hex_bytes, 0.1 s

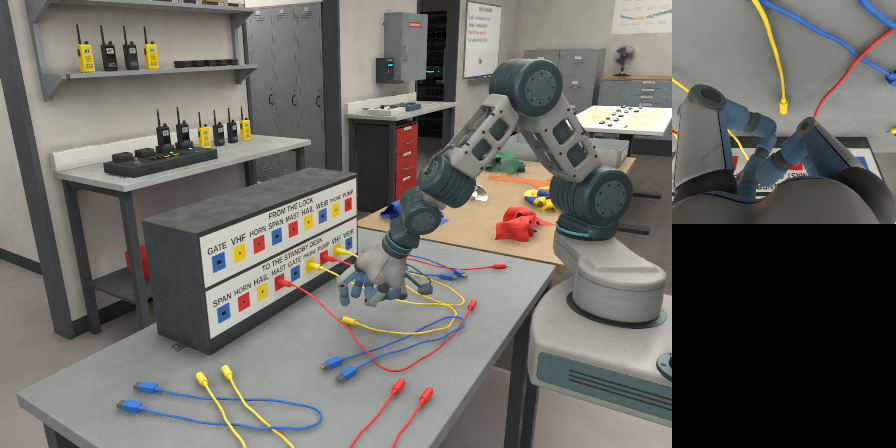R 38 510 1014, -43 86 28, -89 -36 -26, 34, tips 0 -25 127, -23 0 98, 0 29 157, -28 0 157. Base. Camera 571, -1 31 95, 100 2 0

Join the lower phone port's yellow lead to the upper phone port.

8097F6816800800800C9A800800800800800800800800800800800800800800800
